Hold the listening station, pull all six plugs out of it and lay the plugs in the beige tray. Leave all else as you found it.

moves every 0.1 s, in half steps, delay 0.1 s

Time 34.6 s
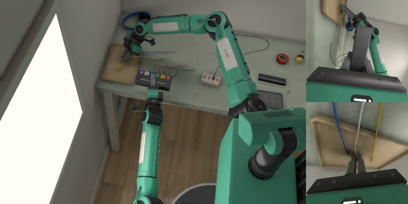C557 R471827526454587481538500408005e576741502 L509801479500500600500400500030e506812332

hold
R501496497500500500510
hold
hold
hold
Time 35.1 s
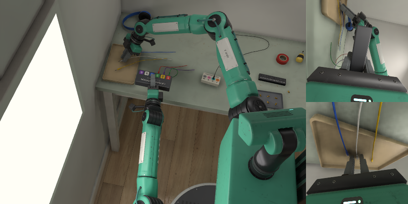C557 R471827526454587481538500408015e576741502 L509801479500500600500400500030e506812332

R503494497
R503480497
R505462494500498500500
R518440484501490497500
R537428472503480497500
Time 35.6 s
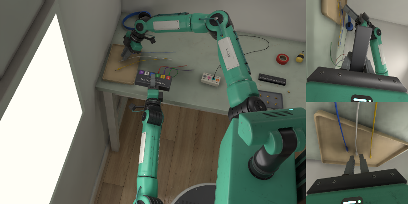C557 R472822525454587480540500408015e577740502 L509801479500500600500400500030e506812332

R561434454503464497500
R580448440503452495500
R587454436501448496500
R591454434499446496500
R591454434499446498500
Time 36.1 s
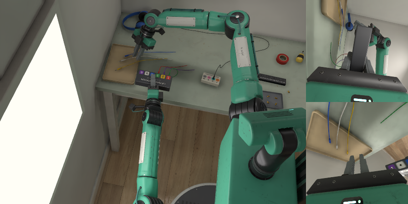C557 R491806512467589468571501430015e596740504 L509801479500500600500400500030e506812332

R590456432497446499500
R590456432494446500500
R586458434492448500500
R564476436494460502500
R538498440496474501500e516520497
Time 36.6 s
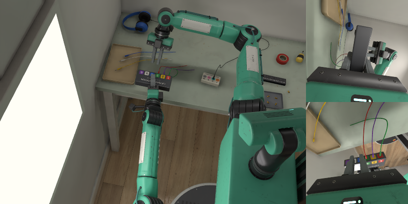C557 R513795495485587454596501471015e612759504 L509801479500500600500400500030e506812332

R517516453497486499500e504500499
R505526469e500498500
R501524483
R501522491
hold
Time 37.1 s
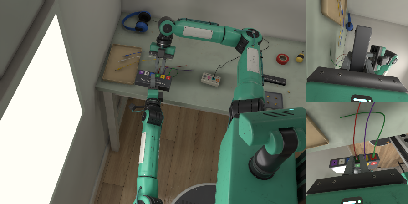C557 R516801486490587451598500479015e614763503 L509801479500500600500400500030e506812332

R501502497
hold
hold
R503496497500500500485
hold
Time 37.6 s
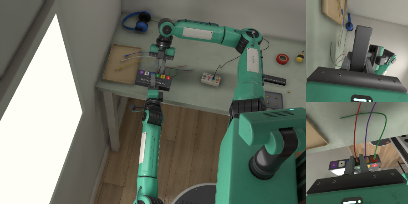C557 R516802486490587451598500479014e614763503 L509801479500500600500400500030e506812332

hold
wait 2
R503496503
R504496511
R507496523500500500500
R509496531
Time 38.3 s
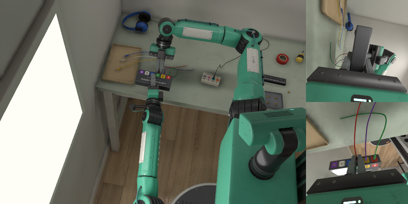C557 R516802486490586451598500479005e614763503 L509800480500500600500400500030e506812332

R509496531
R507496523
R505498511
R503498501
hold
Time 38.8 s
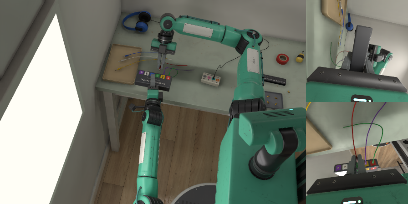C557 R518802493490586451598500479005e615765503 L509801479500500600500400500030e506812331

hold
R488498510502510499500
R468498525502520499500
R441502539504532499500
R420510552506546498500
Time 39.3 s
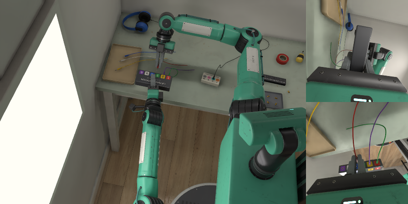C557 R514802496487587452596499472005e613761504 L509801479500500600500400500030e506812332

R408520554506554498500e432412502
R402530549504556501500e426430498
R400536543503556503500
R402538541501556504500
R410540540499552504500
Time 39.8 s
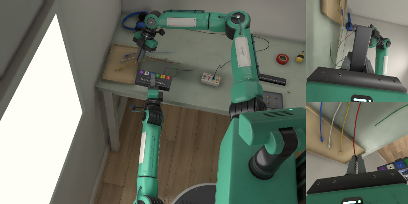C557 R489809510468588466572499431005e594740504 L509800479500500600500400500030e506812332

R419544536500546506500
R443550526500532506500
R467552514499518504500 L504496499
R485540507
R498526501
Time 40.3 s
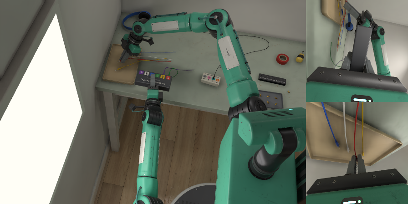C557 R469823519455587478544500410005e575738501 L509801479500500600500400500030e506812332

R503510497
hold
hold
hold
R501498497500500500510
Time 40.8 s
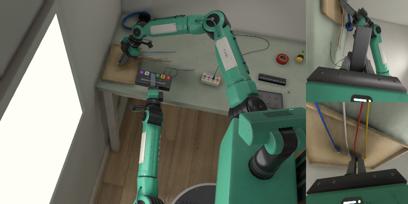C557 R469827519455586478544500410005e574739501 L509801479500500600500400500030e506812332

hold
hold
hold
R503488497
R503474497
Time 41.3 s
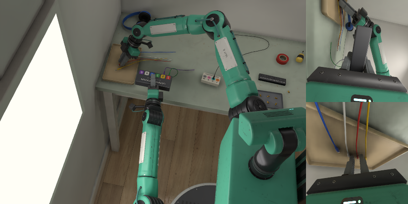C557 R469827519455586478544500410015e574739501 L509801479500500600500400500030e506812332

R510454493500496500500
R523434487502490499500
R545432476503480497500
R570444462503468495500
R585456455501460496500
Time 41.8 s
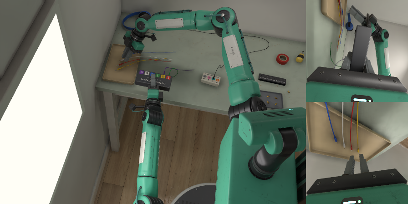C557 R476813515459587475554501416015e582735502 L509800479500500600500400500030e506812332

R590462451501458497500
R592462451501458497500
R593462450499456498500
R593462450497456499500
R592462451497456499500
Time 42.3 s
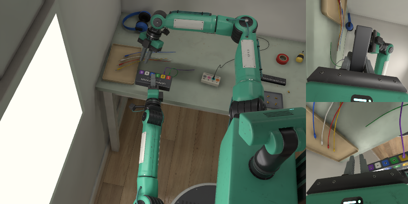C557 R500803503472588462582501443015e605747504 L509801479500500600500400500030e506812332

R592460451496456499500
R592460451494456500500
R575474450494464500500e524556489
R542498447496478499500
R517516455497488499500
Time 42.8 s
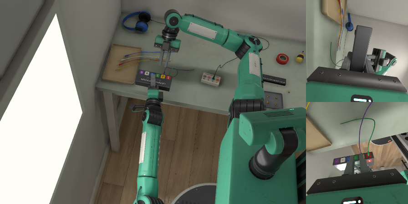C557 R522795490487587452597501475015e617772501 L509801479500500600500400500030e506812332

R505524469
R500526481
R501522489 L501496497
R502514493
hold
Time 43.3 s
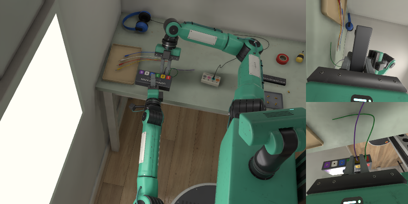C557 R522801485489586451598500478015e618776500 L509800479500500600500400500030e506812332

R501500497
hold
hold
hold
R501496497500500500485
hold
